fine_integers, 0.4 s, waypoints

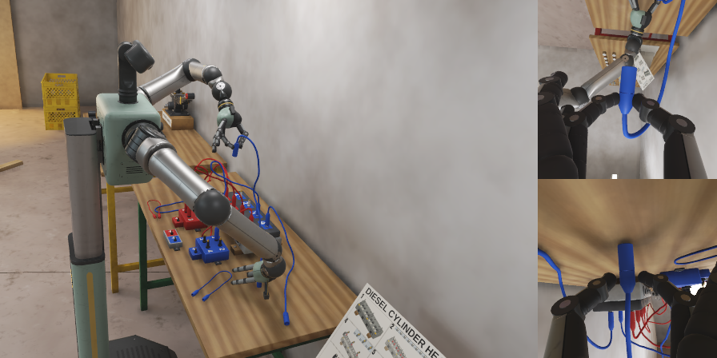R 461 -353 47, 16 72 -68, -97 22 1, 26, tips 0 -23 145, 23 102 130, 0 21 146, -23 95 136. L 396 -191 513, 0 -75 -66, 100 1 0, 11, tips 0 14 144, 23 -77 145, 0 -15 146, -23 -77 145. Base. Camera -190 -1623 1026, 42 82 -38, 90 -42 9
46059,-35287,4705,-15017,18932,6710,2606,0,-2280,14452,2303,10211,12968,0,2096,14638,-2303,9457,13594,39611,-19070,51298,17101,17226,-7789,1113,0,1379,14435,2303,-7747,14500,0,-1504,14597,-2303,-7715,14527,0,0,0

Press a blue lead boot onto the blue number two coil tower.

45915,-35295,4550,-15017,18928,6713,2675,0,-2305,14474,2303,10413,12853,0,2103,14631,-2303,10133,13036,39625,-19066,51309,17092,17214,-7789,7,0,-479,13594,2303,-7757,14492,0,1548,12926,-2303,-7679,14595,4,-7,3
